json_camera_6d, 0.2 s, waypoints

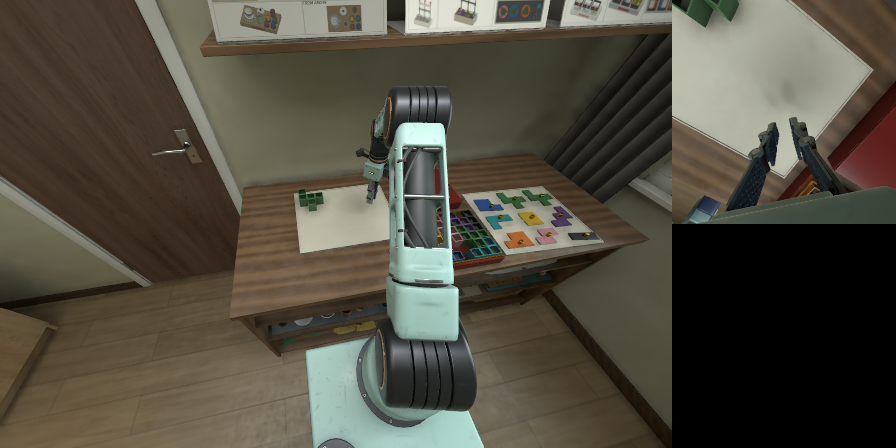R 145 -110 910, 0 63 77, 50 -67 55, 22. Base. Camera 733, 0 -64 -77
{"arm": {"position": [0.145, -0.110, 0.910], "rotation": [-0.866, -0.386, 0.317, 0.500, -0.671, 0.548], "gripper": 0.022}, "base": [0.000, 0.000, 0.000]}

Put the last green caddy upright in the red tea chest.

{"arm": {"position": [0.085, -0.119, 0.918], "rotation": [-0.937, -0.274, 0.217, 0.350, -0.723, 0.595], "gripper": 0.022}, "base": [0.000, 0.000, 0.000]}
